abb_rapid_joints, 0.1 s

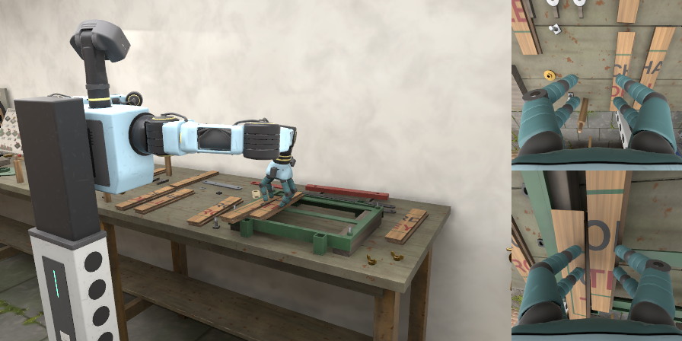R joints 89 82 -97 106 -83 78 -67, 427 -365 899, 1 18 -98, 1 -98 -18, 45, tips 18 -28 131, 19 33 130, -19 33 131, -19 -28 130. L joints 109 69 -102 113 -82 92 -47, 431 294 994, 0 0 -100, 0 -100 0, 51, tips 19 33 131, 19 -34 131, -19 -34 131, -19 34 131. Torso joints 675. Base. Camera -732 -1077 1357, 80 54 -25, 55 -83 -4
T_ROB_R: MoveAbsJ [89.1,81.6,-97.1,106.0,-83.1,77.8,-67.4], vmax, fine, tool0;
T_ROB_R: g_MoveTo 44.9;
T_ROB_R: Set_thumb [18.5,-28.4,131.1];
T_ROB_R: Set_index [18.6,32.7,130.4];
T_ROB_R: Set_middle [-18.6,32.9,131.0];
T_ROB_R: Set_ring [-18.6,-28.3,130.5];
T_ROB_L: MoveAbsJ [108.9,69.2,-102.2,112.9,-81.7,92.5,-46.9], vmax, fine, tool0;
T_ROB_L: g_MoveTo 51.0;
T_ROB_L: Set_thumb [18.6,33.5,131.0];
T_ROB_L: Set_index [18.6,-33.7,130.8];
T_ROB_L: Set_middle [-18.6,-33.7,130.8];
T_ROB_L: Set_ring [-18.6,33.8,130.8];
Set_torso [675.2];
Set_base [0.0,0.0,0.0];

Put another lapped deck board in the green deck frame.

T_ROB_R: MoveAbsJ [88.9,81.2,-97.0,106.9,-83.2,77.5,-66.1], vmax, fine, tool0;
T_ROB_R: g_MoveTo 32.1;
T_ROB_R: Set_thumb [18.5,-28.4,131.0];
T_ROB_R: Set_index [18.6,29.1,130.0];
T_ROB_R: Set_middle [-18.6,28.9,130.0];
T_ROB_R: Set_ring [-18.6,-28.3,130.0];
T_ROB_L: MoveAbsJ [108.9,69.3,-102.3,112.8,-81.7,92.4,-47.0], vmax, fine, tool0;
T_ROB_L: g_MoveTo 51.4;
T_ROB_L: Set_thumb [18.6,33.7,131.0];
T_ROB_L: Set_index [18.6,-34.0,130.8];
T_ROB_L: Set_middle [-18.6,-34.0,130.8];
T_ROB_L: Set_ring [-18.6,34.0,130.8];
Set_base [0.0,0.1,0.0];
